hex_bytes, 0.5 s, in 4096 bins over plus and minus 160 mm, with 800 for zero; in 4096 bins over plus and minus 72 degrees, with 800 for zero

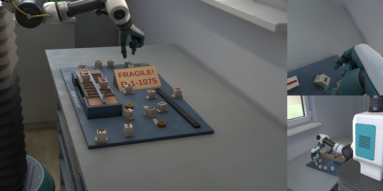R -34 472 1465, 0 100 0, 56 0 83, 25, tips 15 19 124, 15 75 125, 6 44 74, -10 41 66, -22 39 60. Base. Camera 548, 2 41 91, 100 -5 0

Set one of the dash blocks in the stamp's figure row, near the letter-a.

810804819800800800BE1800800800800800800800800800800800800800800800800800800
